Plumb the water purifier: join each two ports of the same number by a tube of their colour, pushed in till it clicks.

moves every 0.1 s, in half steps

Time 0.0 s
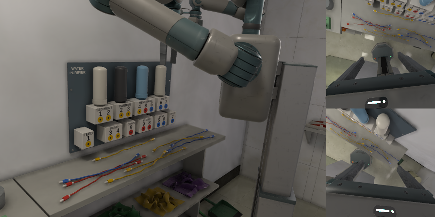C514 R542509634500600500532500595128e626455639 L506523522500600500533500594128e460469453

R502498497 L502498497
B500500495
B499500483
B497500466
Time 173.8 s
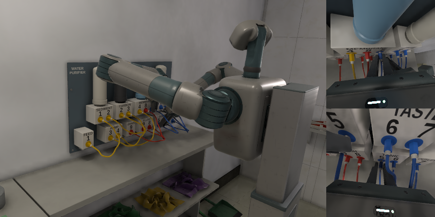C514 R504625628453581536567506574019e597537651 L492598615493580559560456567013e450529506

R499502502
hold
hold
hold
R500500500500500500481
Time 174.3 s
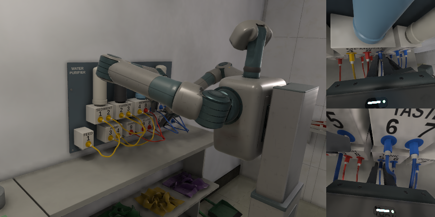C514 R504626628453581536567506574019e597538651 L492598615493580559560456567013e450529506

hold
hold
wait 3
R484500515502500501500e496496499 L479500515
R469500529505500504500e485498497 L469498522504498505500
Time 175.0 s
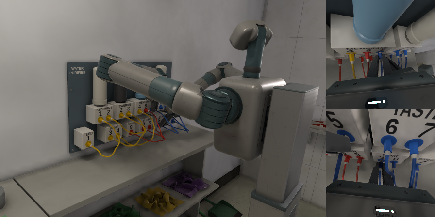C514 R504626628453581536567506574012e597537651 L492598615493580559560456567013e450529506

R462500539506500505500 L460500528505496506500
R456500542507502508500 L454500533
R454500546508502509500 L452500534507494508500
R453500547 L455500531507494508500
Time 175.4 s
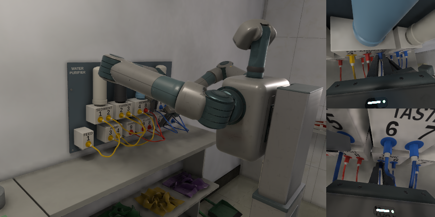C514 R503626629454581535566506575012e596537650 L491598616493581558561457567014e451530506

R453500547510502510500
R460502540 L459500529
R475502527505502506500 L474500518505496504500
R489502512502502504500 L490500507504498501500
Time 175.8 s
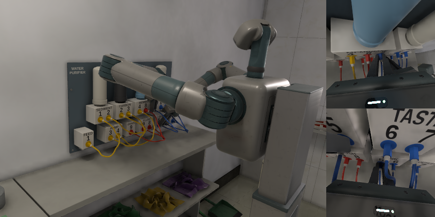C514 R502626630453581535566506575012e596537651 L490598616492581559561457567014e451530507

R498504503500502503500 L501498498503498500500
R504504495500502500500 L508498493501500498500
R504504495 L508498493
R504504495500500500500
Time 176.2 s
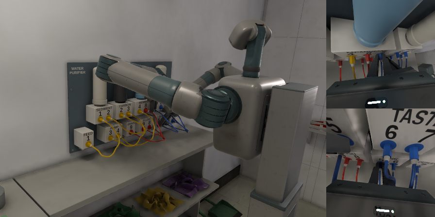C514 R502626630453581535567506574012e597537651 L490598616493580559561457567013e450529506

hold
hold
R501504496500500500510 L506498495500500497510
R502500497498500499509 L505496494500500497507
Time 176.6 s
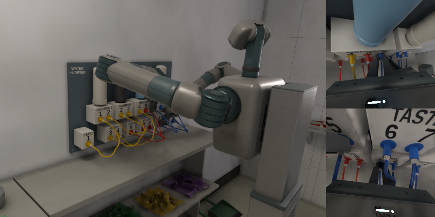C514 R502626630453581535566506575012e597537651 L490598616493580559560456567015e450529506

R509482492 L505484486
R517452487500500500500 L504474478
R524422481e524448495 L506468472
R530400480e532432491 L506466472
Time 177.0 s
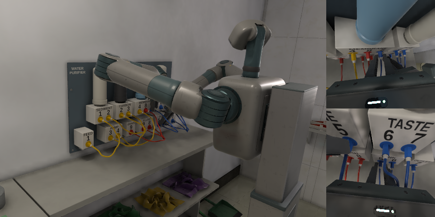C514 R505620628453581535567506574021e600533651 L492594613494580559560456567020e450527503

R531384478e538422488 L505468474
R535378479e545422486 L504468471499500502500
R546382482498500496500e553424485 L509470457494500505500
R562392483494500491500 L513470438488500509500
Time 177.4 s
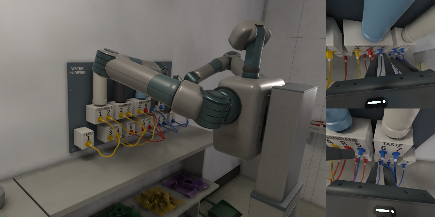C514 R511600625453581535566506574021e608519649 L492589608493581558560457567020e449523500

R582410483492500484500 L521468411479500515500
R598428485490500480500 L528468391473502520500e522424484
R598446488490500480500 L529472390470502520500e528422489
R587460489490500483500 L525478399473502520500
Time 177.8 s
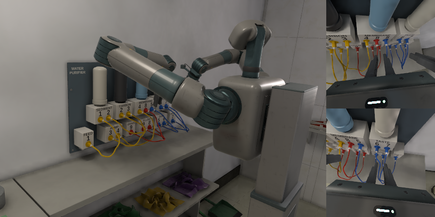C514 R526586622461587530567504575021e623510647 L497583591485587547565473571020e453510496

R566472494492500484500 L516484420477500515500
R546480494494500488500 L509488440483500510500
R526488495 L504492464489500505500
hold
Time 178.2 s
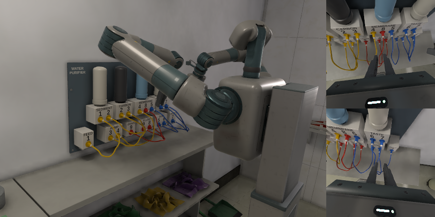C514 R536582622468591526567503574021e631509646 L499581580479590537566486573020e456503495

hold
R501498498
hold
hold
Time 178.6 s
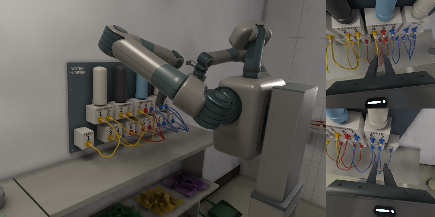C514 R537582622468591526567502574021e631509646 L499581580478591536566486574020e456503495

hold
hold
hold
hold
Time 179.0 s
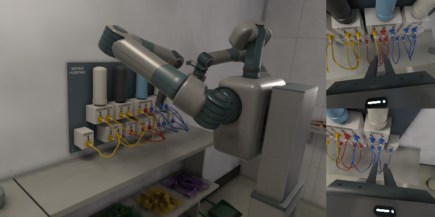C514 R537582622468591526567502574021e631509646 L499581580478591536566486574020e456503495

done
